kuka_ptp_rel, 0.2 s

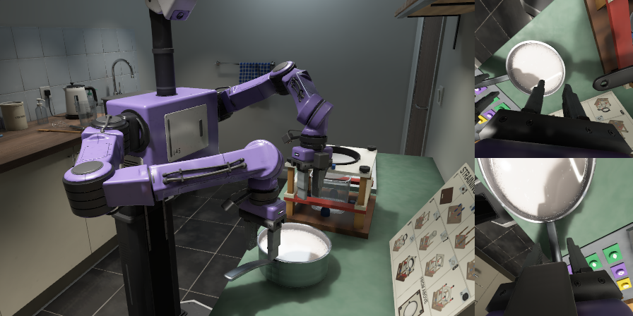R joints 83 51 100 101 47 116 110, 514 -218 125, 0 0 -100, 99 -16 0, 50. L joints 116 9 66 75 -32 -88 52, 544 -17 188, 2 -10 -100, 50 86 -7, 36. Torso joints 764. Base. Camera 846 -824 578, -51 79 -32, 84 54 -2

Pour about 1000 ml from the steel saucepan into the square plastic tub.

R: PTP_REL {A1 -0.01, A2 0.06, A3 0.01, A4 0.05, A5 0.01, A6 -0.02, A7 0.00}
L: PTP_REL {A1 -1.28, A2 -4.09, A3 -2.91, A4 -2.84, A5 0.67, A6 1.05, A7 7.10}
